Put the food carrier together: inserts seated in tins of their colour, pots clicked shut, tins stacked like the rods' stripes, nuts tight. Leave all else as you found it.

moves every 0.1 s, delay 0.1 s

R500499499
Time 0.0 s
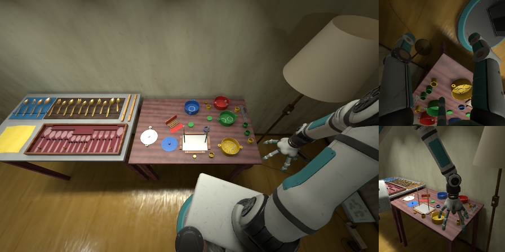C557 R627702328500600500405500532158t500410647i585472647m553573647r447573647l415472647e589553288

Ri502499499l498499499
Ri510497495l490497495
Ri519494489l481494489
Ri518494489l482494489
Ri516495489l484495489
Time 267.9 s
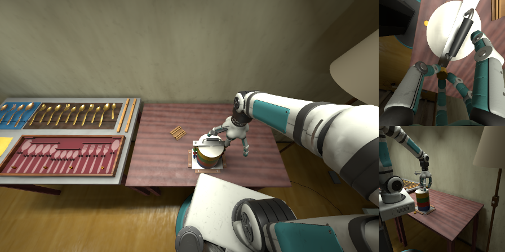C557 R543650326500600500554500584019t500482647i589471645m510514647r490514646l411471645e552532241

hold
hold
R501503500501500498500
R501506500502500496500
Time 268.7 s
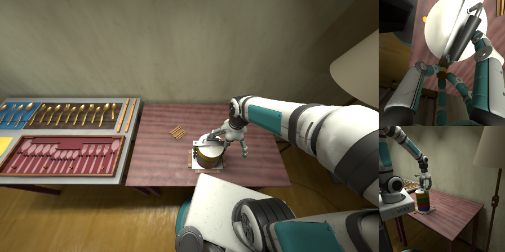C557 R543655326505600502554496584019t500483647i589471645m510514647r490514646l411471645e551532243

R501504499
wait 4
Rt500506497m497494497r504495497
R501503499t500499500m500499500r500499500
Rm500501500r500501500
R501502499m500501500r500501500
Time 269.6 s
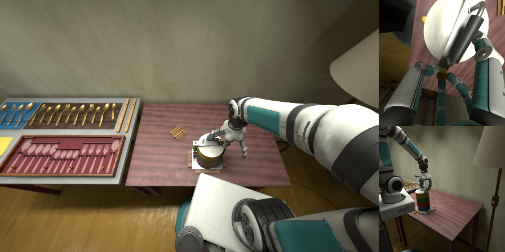C557 R543655327505600502554495584020t500482646i589471645m511515647r489514647l411471645e551532244

R501497499t500499500m501501500r500501500
R501489499i502500499m501501500r499501500l498500499
R501478500500498501500t500497499m502502499r498502499
R501470500499497502500
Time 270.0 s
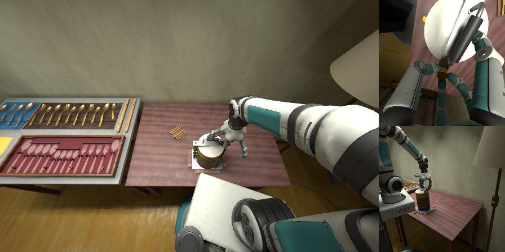C557 R543652326505600502554496584023t500480646i590471644m512516647r489516647l410471644e552532240

R502468499499495502500t500498500i509497495r499502500l491497495
R502470499499493503500i515495491l488496493
R501478499499493503500l487495492
R501487500499496502500i511496493l489496492
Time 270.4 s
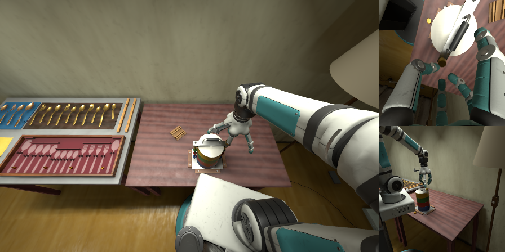C557 R543639326501600501546499589028t500478646i600468639m513518646r487518646l401468639e552533234

R501494500i508497494l490497493
Ri507498494l492497493
hold
R501500499500499500500i504499496
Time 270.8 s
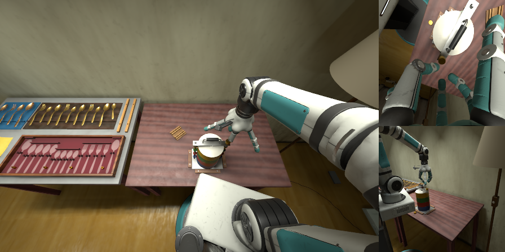C557 R543637326500600500544500590028t500478646i610464632m513518646r487518646l389464631e552533233

Ri502499498l498500499
R501499499500500500500
R501499500i503499497
hold
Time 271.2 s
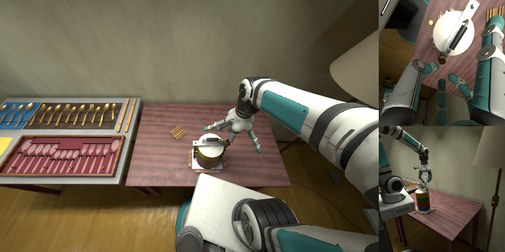C557 R543637326500600500544500590028t500478646i610464632m513518646r487518646l387463629e552533233

R500500502 B499499500
R499500503i504499496 B497497500
R499499503 B496496500
R498499504 B496495500
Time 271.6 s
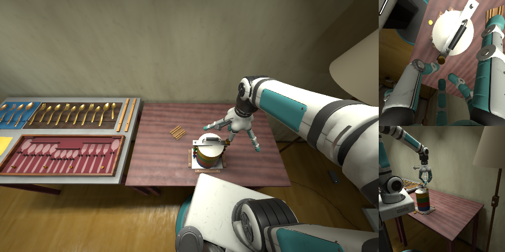C557 R543637328500600500544500590028t500478646i610464632m513518646r487518646l387464629e552533235

R497500506 B495494500
R497500508i503499497 B494493500
R496499508 B493493500
R495499509i504499496 B492492500
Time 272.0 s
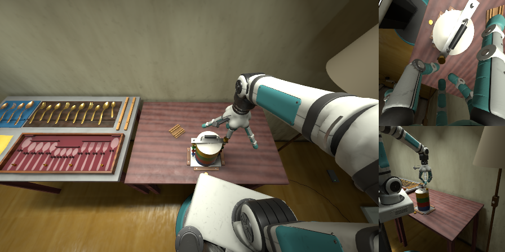C557 R541637331500600500544500590028t500478646i610464632m513518646r487518646l387464629e552533239

R495499510 B492491500
R495499510 B491490500
R494500511 B490490500
R494499512 B490490500
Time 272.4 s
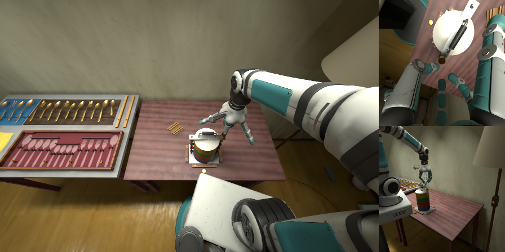C557 R538637336500600500544500590028t500478646i611464631m513518646r487518646l387464629e551532244

R493499513 B490489500
R493500513 B490488500
R494500513 B489488500
R494499513 B489488500
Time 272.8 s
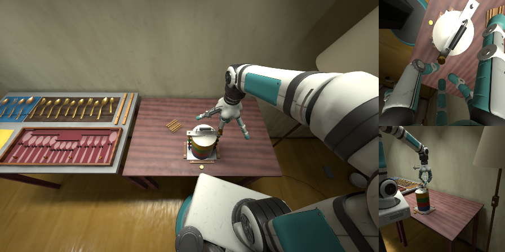C557 R535637342500600500544500590028t500478646i611464631m513518646r487518646l387464629e550532251

R493499513 B489488500
R493499513 B489489500
R493499513 B489489500
R493500513 B489488500
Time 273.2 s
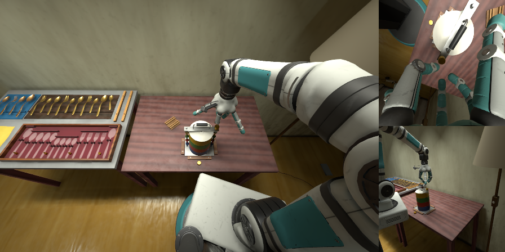C557 R531637349500600500544500590028t500478646i611464631m513518646r487518646l387464629e549533257

R494500512 B489488500
R494499512 B490489500
R494499511 B491490500
R494499511 B491491500
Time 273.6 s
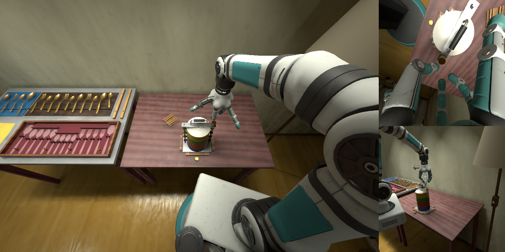C557 R528637354500600500544500590028t500478646i611464631m513518646r487518646l387464629e548534263

R495499510 B491491500
R495499508 B492492500
R496499507 B493492500
R497499507 B494493500
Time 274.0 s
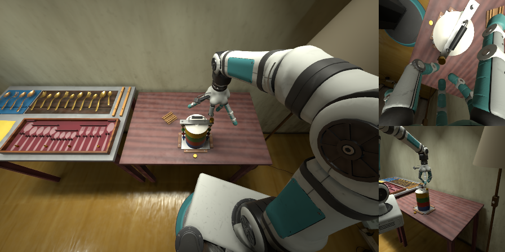C557 R525637359500600500544500590028t500478646i611464631m513518646r487518646l387464629e546535267

R498499506 B495494500
R498500505 B496496500
R498499504 B496496500
R498499503 B497497500
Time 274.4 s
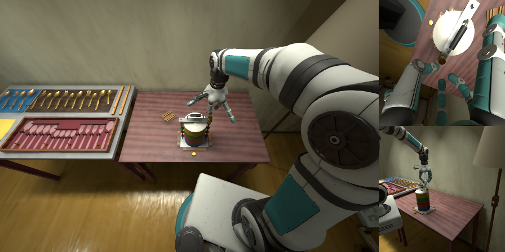C557 R524637361500600500544500590028t500478646i611464631m513518646r487518646l387464629e546535269

R500499500
B499499500
hold
hold
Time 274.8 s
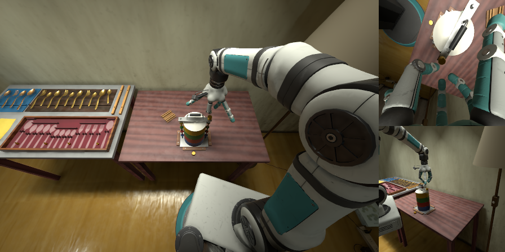C557 R524637362500600500544500590028t500478646i611464631m513518646r487518646l387464629e546536270

hold
hold
R498499495501498500500t500498500m501502500r499502500
R495500489501496500500
R489500480502493500500
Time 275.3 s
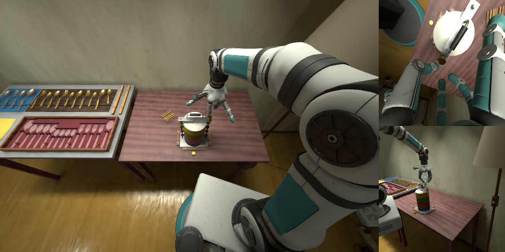C557 R523637361500600501542499591030t500477646i611464631m513519646r487518646l387464629e546535268

R484501472503490500500
R478501463503486500500
R474502457504483499500
R473503455504482499500
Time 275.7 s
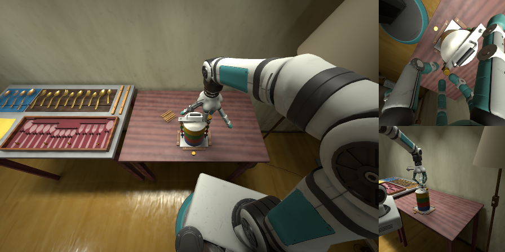C557 R515638347500600505525495597032t500476646i611464631m514520646r486520646l387464629e548533255

R474507455504483499500
R481522465503487499500
R488538476501492500500
R495549486
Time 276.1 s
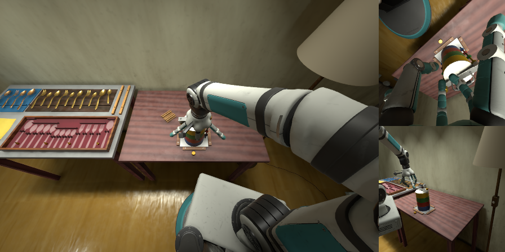C557 R505646331501599511502489599032t500476646i611464631m514520646r486520646l387464629e549532250

R500553493
R501553497
R501553500
R501554501
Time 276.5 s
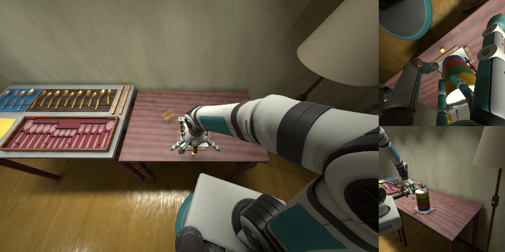C557 R504669328500599511501489599032t500476646i611464631m514520646r486520646l387464629e540534264

R501553502
R501547504
R501541506
R501535506
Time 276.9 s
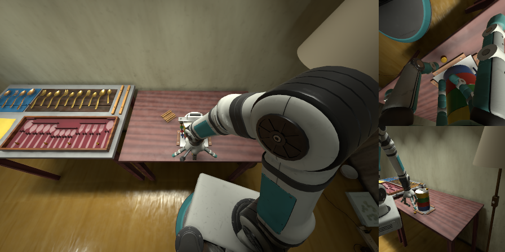C557 R504692329500599510501490599032t500476646i611464631m514520646r486520646l387464629e530542282

R501529506
R501520505
R501512504
R501505501
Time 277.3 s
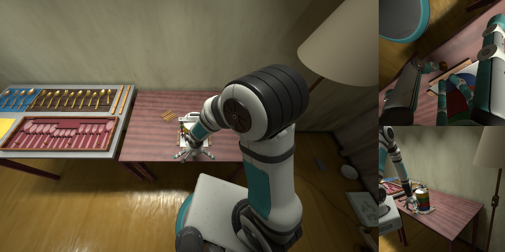C557 R504704332500599511501489599032t500476646i611464631m514520646r486520646l387464629e525549290

hold
hold
hold
hold
R500502500
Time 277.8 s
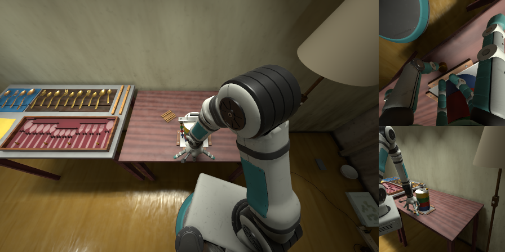C557 R504705332500599511501489599032t500476646i611464631m514520646r486520646l387464629e525549291

R500506501500499500500
R501510502
R501513502
R500511501
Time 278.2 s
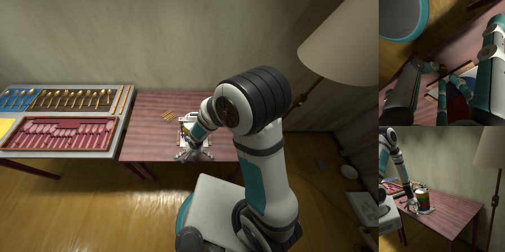C557 R504709333500599511500489599032t500476646i611464631m514520646r486520646l387464629e523552295

R500507500
R501503499
hold
Rm500500501
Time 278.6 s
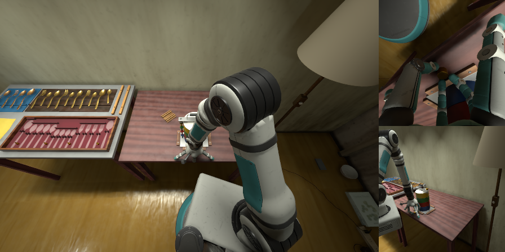C557 R504711334500599511500489599031t500476646i611464631m514519646r487519646l387464629e522553296

Rr499500501
Rt500501501i502499498r500499501
R500500500t500504500m498497500r502496500
Rt500505500m497496500r503496500
Rt500505500r503496500
R501500499t500505500m497496500r503496500
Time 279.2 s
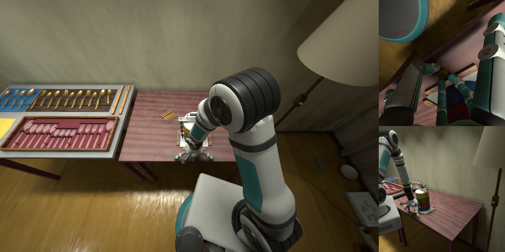C557 R504712334500599511500489599023t500481647i612464630m512516647r488516647l387464629e522554296

Rt500505500m497496500r502498500
Rt500504498i500500499m497497498r503497498l501500501
Rt500508495i498501502m495493495r505493495l504501503
Rt500512492i495502505m493490493r507490493l506502505
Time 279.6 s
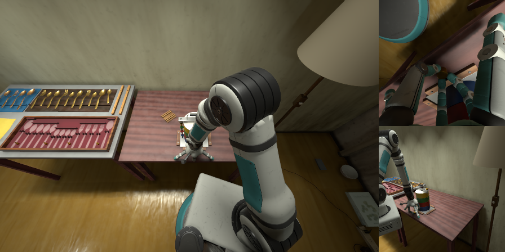C557 R504712334500599511500489599020t500482647i610465632m511515647r489514647l388464630e522554296

Ri494502505l506502505
Ri493502505m493492494l506502505
R500495499i494502504l506502505
R500491498i494502504l506502505
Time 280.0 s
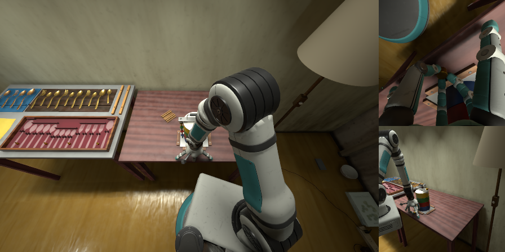C557 R504711334500599511500489599019t500483646i602467638m511514646r490514646l396466636e522553296

R501486496i493502504l506502504
R501484495i493502504l506502504
R501486496i493502504
R500491497i494502503l504501502
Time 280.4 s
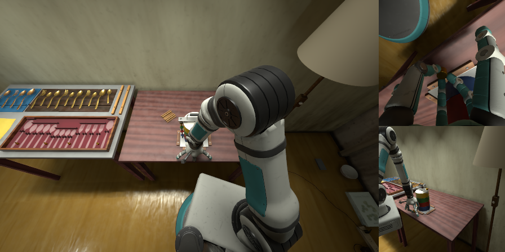C557 R504705332500599511500489599019t500483646i595469642m511514646r490514646l402468641e525549291

R500495498
Ri496501502m494492495l503501502
Rl504501502
hold
hold
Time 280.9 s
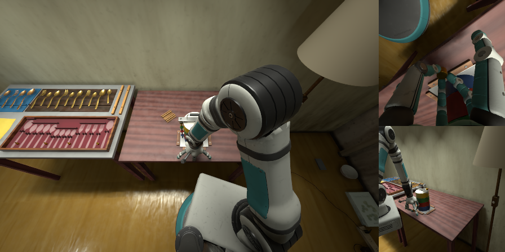C557 R504704332500599511500489599019t500483646i590471645m511514646r490514646l407470644e525548290

R501494498
R501488497l502501501
R501479494
R501470492
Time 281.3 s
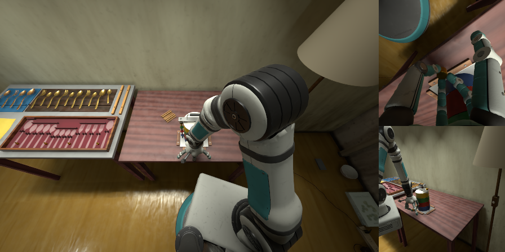C557 R504701331500599511500489599019t500483646i589471645m511514646r490514646l409471645e527545286

R500460492
R500453493
R500449495
R500448497
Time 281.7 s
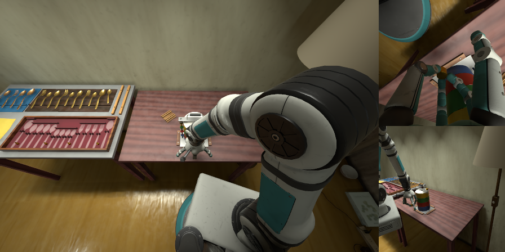C557 R504682328500599511500489599019t500483646i589471645m511514646r490514646l410471645e537536269

R498448501
R495450507500500499500
R488458519500499498500
R481468530500498498500
